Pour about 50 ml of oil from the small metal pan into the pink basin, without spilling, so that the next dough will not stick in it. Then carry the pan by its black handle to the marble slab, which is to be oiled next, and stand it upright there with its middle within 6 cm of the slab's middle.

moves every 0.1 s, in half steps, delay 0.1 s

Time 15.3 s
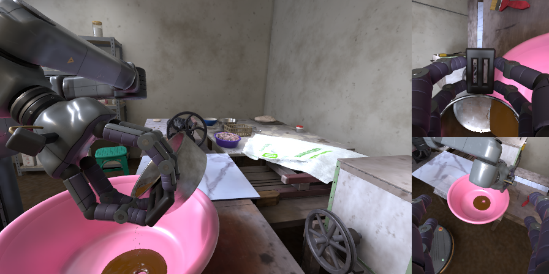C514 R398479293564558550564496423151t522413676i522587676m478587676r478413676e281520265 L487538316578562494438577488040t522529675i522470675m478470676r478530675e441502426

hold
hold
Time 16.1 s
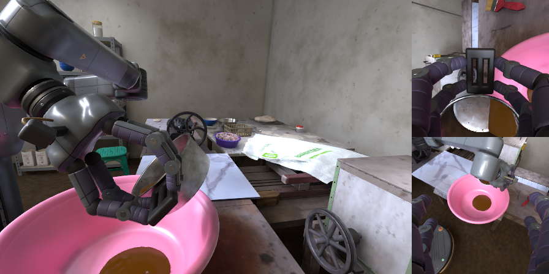C514 R398479293564558550564496423151t522413676i522587676m478587676r478413676e281520265 L488538316576565493435575488040t522529675i522470675m478470676r478530675e441502427

hold
hold
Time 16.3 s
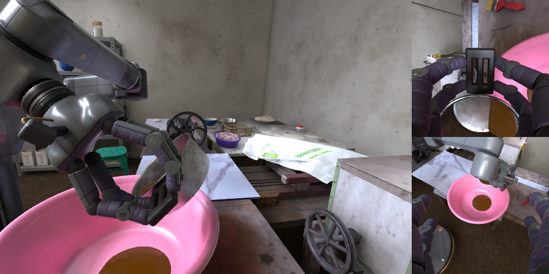C514 R398479293564558550564496423151t522413676i522587676m478587676r478413676e281520265 L488538316576565493435575488040t522529675i522470675m478470676r478530675e441502427

hold
L507498512502498515500
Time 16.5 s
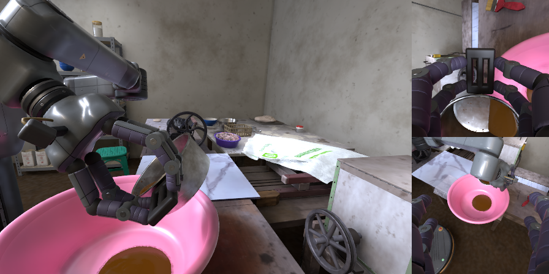C514 R398479293564558550564496423151t522413676i522587676m478587676r478413676e281520265 L488538316576565493435575488040t522529675i522470675m478470676r478530675e442502427

L515498528499498530500
L519496547495500537500
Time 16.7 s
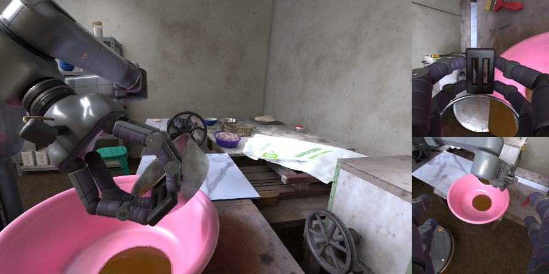C514 R398479293564558550564496423151t522413676i522587676m478587676r478413676e281520265 L488538316573568493431572488040t522529675i522470675m478470676r478530675e442502428

L518496558495500537500
L514498563496500534500
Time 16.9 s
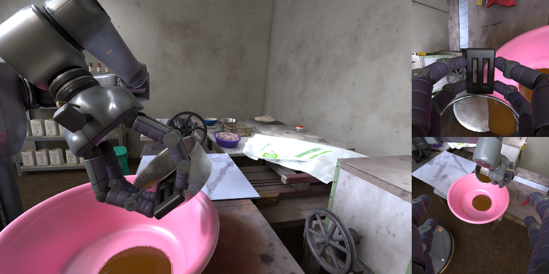C514 R398479293564558550564496423151t522413676i522587676m478587676r478413676e281520265 L490539321562578491422561486040t522529675i522470675m478470676r478530675e443503432

L511500565498500533500
L510502568498500533500
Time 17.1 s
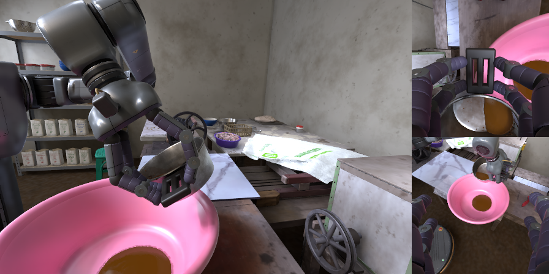C514 R398479293564558550564496423151t522413676i522587676m478587676r478413676e281520265 L491539328552585489415550484040t522529675i522470675m478470676r478530675e444505439

L510504572498500533500
L509506579498500533500
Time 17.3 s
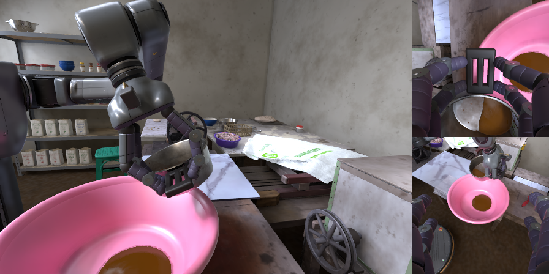C514 R398479293564558550564496423151t522413676i522587676m478587676r478413676e281520265 L492540335541590487409538484040t522529675i522470675m478470676r478530675e444507445

L507508583496500534500
L503510585498500533500t499469488i501546479m501548475r501453476
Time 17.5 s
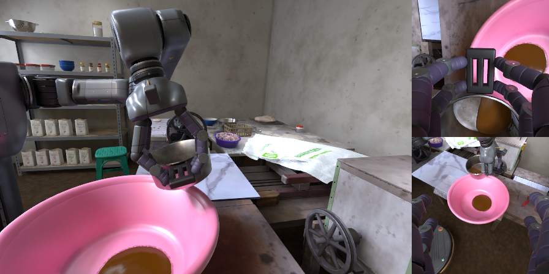C514 R398479293564558550564496423151t522413676i522587676m478587676r478413676e281520265 L492541344529594485405526483040t522529675i522470675m478470676r478530675e445509451

L501512589499502530500
L498504595500504521500
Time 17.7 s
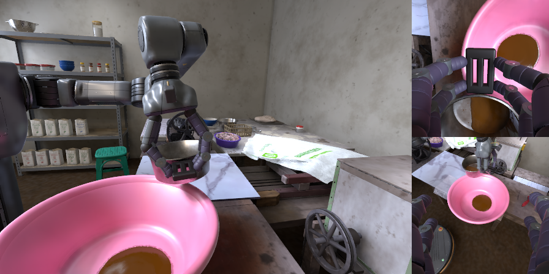C514 R398479293564558550564496423151t522413676i522587676m478587676r478413676e281520265 L493542353517597482402514483040t522529675i522470675m478470676r478530676e444511459

L497498602
L493496607505504502500
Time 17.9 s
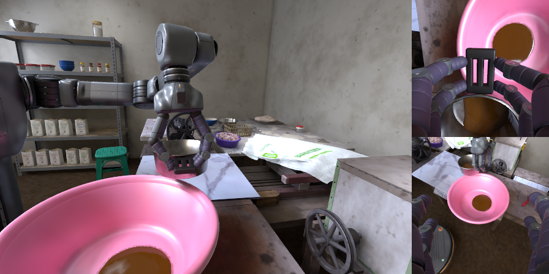C514 R398479293564558550564496423151t522413676i522587676m478587676r478413676e281520265 L492543363509598480401506484040t522530675i522470675m478470676r478530676e443513467

L493498607504506500500
L493500607503508501500
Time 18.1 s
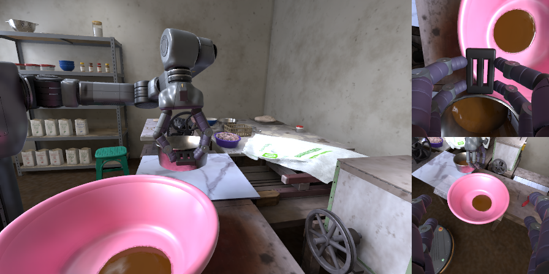C514 R398479293564558551564496423151t522413676i522587676m478587676r478413676e281520265 L492543375508598480401505486040t522530675i522470675m478470676r478530676e440513477

L493502607504508503500
L492506605505508502500
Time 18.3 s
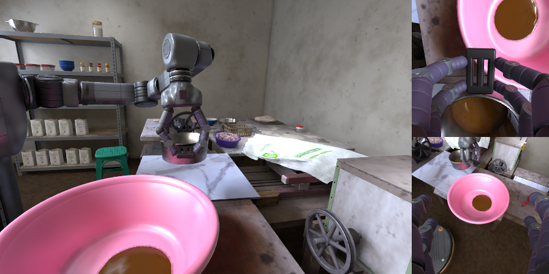C514 R398479293564558551564496423151t522413676i522587676m478587676r478413676e281520265 L491543387508598480401506489040t522530675i522470675m478470676r478530676e436514487

L492508605505508502500
L491514603504508503500
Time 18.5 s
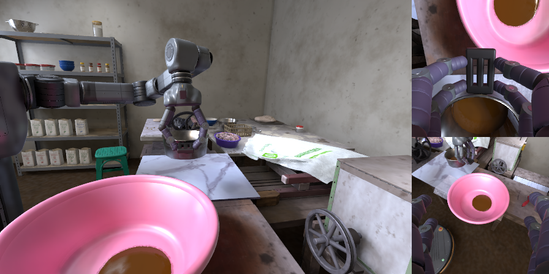C514 R398479293564558550564496423151t522413676i522587676m478587676r478413676e281520265 L490544399507598480401506492040t522530675i522470675m478470676r478530676e431513496

L491516603504508503500
L491522603505508502500
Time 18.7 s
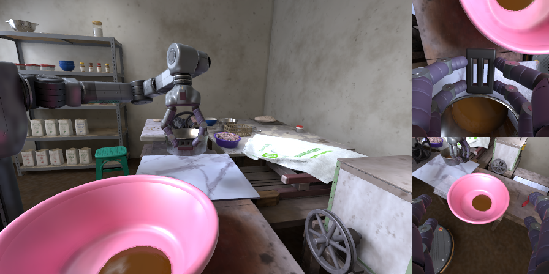C514 R398479293564558551564496423151t522413676i522587676m478587676r478413676e281520265 L489546410506598480400505495040t522530675i522470675m478470676r478530676e424512505

L492528601504508500500
L491538596503510501500
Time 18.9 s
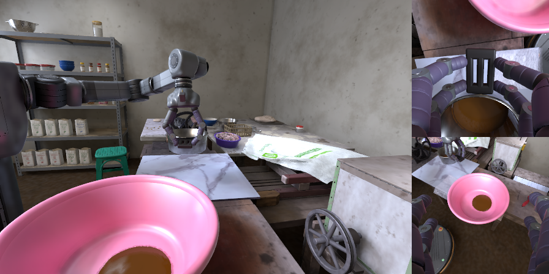C514 R398479293564558550564496423151t522413676i522587676m478587676r478413676e281520265 L488549422506598480400505498040t522530675i522470675m478470676r478530676e417510513

L492546593503508501500
L493556586503506501500
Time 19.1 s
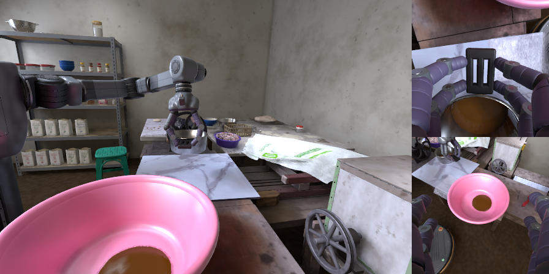C514 R398479293564558551564496423151t522413676i522587676m478587676r478413676e281520265 L487553432505598480400505502040t522530675i522470675m478470676r478530676e409508519

L494566576505504502500e453490531
L496574559
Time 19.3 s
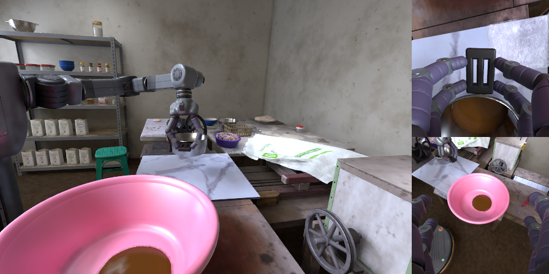C514 R398479293564558550564496423151t522413676i522587676m478587676r478413676e281520265 L486559442504598480400505504040t522530675i522470675m478470676r478530676e402505524

L499574544
L499564530
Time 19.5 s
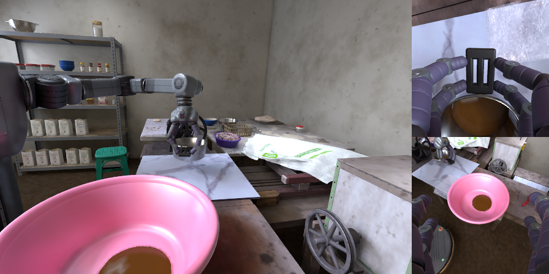C514 R398479293564558550564496423151t522413676i522587676m478587676r478413676e281520265 L486568449504598481400505505040t522530675i522470675m478470676r478530676e398505526

L500546516
L499530507
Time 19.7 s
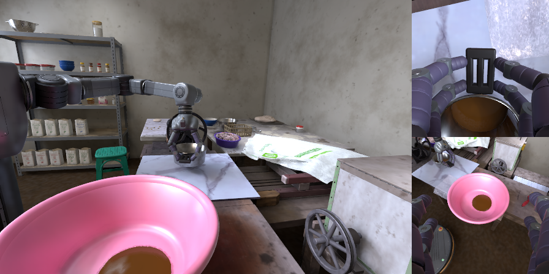C514 R398479293564558550564496423151t522413676i522587676m478587676r478413676e281520265 L486576453503598481400504505040t522530675i522470675m478470676r478530676e397504527

L499522503
L498518501
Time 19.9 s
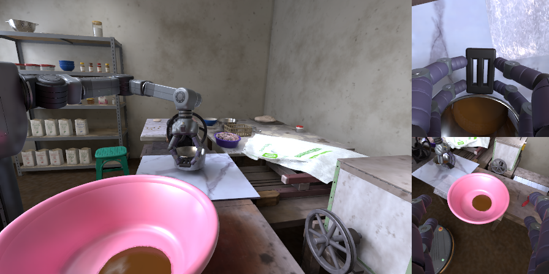C514 R398479293564558550564496423151t522413676i522587676m478587676r478413676e281520265 L486580454503598481400504505040t522530675i522470675m478470676r478530676e397504527

L498514501
L498514501
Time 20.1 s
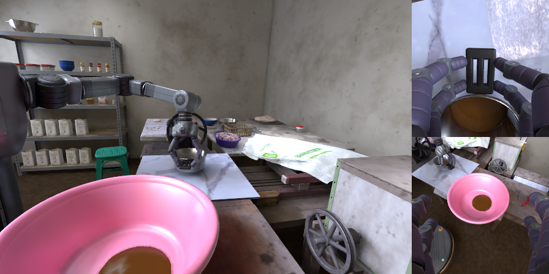C514 R398479293564558550564496423151t522413676i522587676m478587676r478413676e281520265 L486582454504598481400505505040t522530675i522470675m478470676r478530676e397504527

L498512501
L500506500
